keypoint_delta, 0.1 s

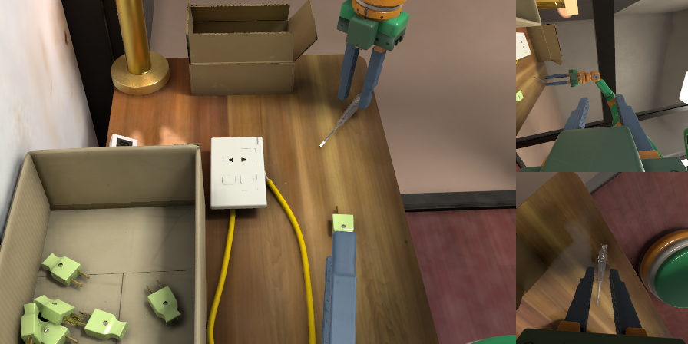R 146 609 679, -8 99 -11, 83 1 -56, 22. L 70 424 278, 9 -20 98, 0 -98 -20, 40. Camera 642, 1 75 66, 100 -1 0

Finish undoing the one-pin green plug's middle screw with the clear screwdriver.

R499517498500499501500499501
